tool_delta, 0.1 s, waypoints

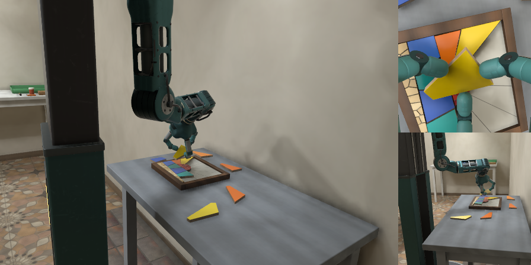R -45 351 1073, 2 91 42, 99 4 -13, 39, tips 0 -28 137, 23 13 136, -25 15 137. Base. Camera 1230, 1 25 97, 100 -4 0

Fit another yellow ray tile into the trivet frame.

R504523511497486515486t500504499i497499499m505497497 B500500500
